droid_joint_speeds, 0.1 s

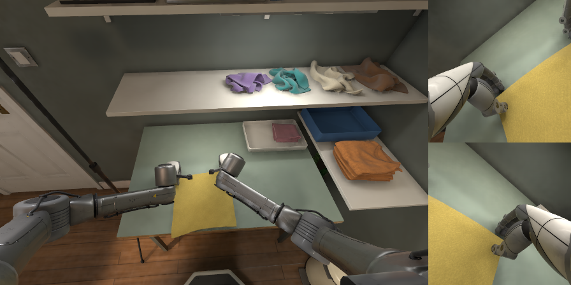R joints 22 13 -47 76 -2 -58 53, 621 -81 817, -4 0 -100, 100 6 -4, 30, tips 15 27 134, 24 74 135, 7 74 135, -11 75 132. L joints 35 34 -79 86 6 -59 91, 594 145 817, -4 0 -100, -100 -7 4, 31, tips 15 -27 134, 25 -74 135, 7 -74 135, -11 -75 131. Torso joints 928. Base. Camera 133 -4 1623, 65 -4 -76, -6 -100 0

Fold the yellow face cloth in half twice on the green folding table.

[-0.04, 0.01, -0.01, 0.02, -0.03, 0.01, 0.01, 0.78, 0.005, 0.014, 0.000, 0.000, -0.020, 0.000, 0.000, -0.015, 0.000, 0.000, -0.020, 0.000, -0.03, -0.01, 0.00, 0.01, -0.03, -0.01, 0.01, 0.78, 0.005, -0.015, 0.000, 0.000, 0.015, 0.000, 0.000, 0.015, 0.000, 0.000, 0.020, 0.000, 0.000, 0.000, 0.000, 0.00]
